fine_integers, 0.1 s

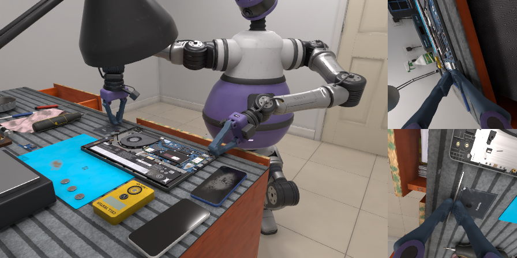R 245 -569 777, -7 -6 -100, 69 -72 0, 1. L 524 -267 784, 47 -79 -39, -20 33 -92, 0. Camera 1191 -418 1126, -92 13 -38, 13 99 1
24509,-56876,77744,28823,11531,-1388,69,52354,-26742,78422,-6358,23121,-15390,0

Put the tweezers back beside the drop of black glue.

24507,-56878,77639,28826,11535,-1393,1569,52475,-26677,78031,-6376,23154,-15297,0
